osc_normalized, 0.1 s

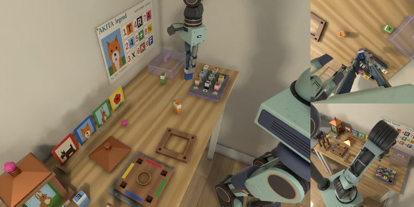R 453 125 160, 0 1 -100, 99 -14 0, 19. Base. Camera -118 617 642, 65 -35 -68, -53 -85 -6

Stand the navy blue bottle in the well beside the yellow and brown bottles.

[-0.008, -0.157, 0.022, 0.003, -0.004, 0.120, 0.78, 0.000, 0.000, 0.000]
